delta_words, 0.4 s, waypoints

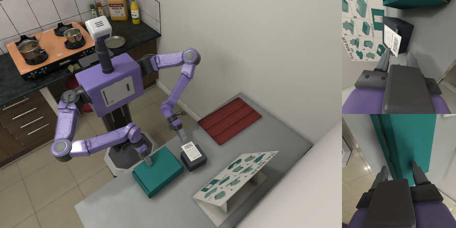R -147 1107 540, 29 89 -35, 57 -45 -69, 66. L 70 1118 692, 47 57 -67, -28 82 50, 46. Base. Camera 1215, 0 78 62, 100 1 0

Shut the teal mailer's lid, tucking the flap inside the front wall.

R left 4 down 31 away 5 tipaway 5 tipleft 4 close 1 L right 0 tipaway 0 B500500500
